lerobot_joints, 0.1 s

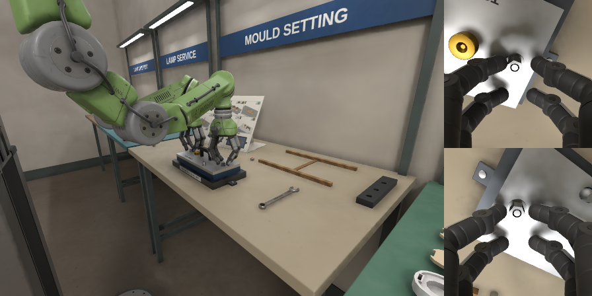R joints -14 0 33 78 124 142 15, 488 -94 70, 0 0 -100, -55 84 0, 20, tips 19 -18 147, 18 18 146, -18 18 147, -18 -18 146. L joints -10 1 26 85 120 147 60, 484 128 70, 0 0 -100, -34 94 0, 22, tips 19 19 147, 18 -18 147, -18 -17 146, -18 17 146. Torso joints 776. Base. Camera 62 -655 325, 57 77 -29, 80 -60 -3
{"right_j1.pos": -14.4, "right_j2.pos": -0.5, "right_j3.pos": 32.8, "right_j4.pos": 77.9, "right_j5.pos": 124.4, "right_j6.pos": 142.1, "right_j7.pos": 15.5, "right_grip.pos": 16, "right_thumb_x.pos": 18.7, "right_thumb_y.pos": -17.8, "right_thumb_z.pos": 146.9, "right_index_x.pos": 18.4, "right_index_y.pos": 18.1, "right_index_z.pos": 146.2, "right_middle_x.pos": -18.4, "right_middle_y.pos": 18.4, "right_middle_z.pos": 146.9, "right_ring_x.pos": -18.4, "right_ring_y.pos": -17.9, "right_ring_z.pos": 146.3, "left_j1.pos": -9.9, "left_j2.pos": 1.1, "left_j3.pos": 26.0, "left_j4.pos": 85.2, "left_j5.pos": 120.4, "left_j6.pos": 147.1, "left_j7.pos": 60.4, "left_grip.pos": 17, "left_thumb_x.pos": 18.6, "left_thumb_y.pos": 19.3, "left_thumb_z.pos": 146.5, "left_index_x.pos": 18.4, "left_index_y.pos": -18.4, "left_index_z.pos": 146.9, "left_middle_x.pos": -18.4, "left_middle_y.pos": -17.1, "left_middle_z.pos": 146.4, "left_ring_x.pos": -18.4, "left_ring_y.pos": 17.2, "left_ring_z.pos": 146.4, "t1.pos": 775.7, "forward.pos": 0.0, "left.pos": 0.0, "turn_left.pos": 0.0}

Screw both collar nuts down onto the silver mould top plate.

{"right_j1.pos": -14.3, "right_j2.pos": -0.4, "right_j3.pos": 32.8, "right_j4.pos": 77.9, "right_j5.pos": 124.4, "right_j6.pos": 142.1, "right_j7.pos": 15.5, "right_grip.pos": 16, "right_thumb_x.pos": 18.7, "right_thumb_y.pos": -17.3, "right_thumb_z.pos": 146.9, "right_index_x.pos": 18.4, "right_index_y.pos": 17.7, "right_index_z.pos": 146.1, "right_middle_x.pos": -18.4, "right_middle_y.pos": 18.3, "right_middle_z.pos": 146.9, "right_ring_x.pos": -18.4, "right_ring_y.pos": -18.0, "right_ring_z.pos": 146.3, "left_j1.pos": -9.7, "left_j2.pos": 1.4, "left_j3.pos": 25.3, "left_j4.pos": 85.8, "left_j5.pos": 119.9, "left_j6.pos": 147.7, "left_j7.pos": 65.2, "left_grip.pos": 17, "left_thumb_x.pos": 18.6, "left_thumb_y.pos": 19.1, "left_thumb_z.pos": 146.3, "left_index_x.pos": 18.4, "left_index_y.pos": -18.3, "left_index_z.pos": 146.7, "left_middle_x.pos": -18.4, "left_middle_y.pos": -18.3, "left_middle_z.pos": 146.4, "left_ring_x.pos": -18.4, "left_ring_y.pos": 18.4, "left_ring_z.pos": 146.4, "t1.pos": 775.7, "forward.pos": 0.0, "left.pos": 0.0, "turn_left.pos": 0.0}
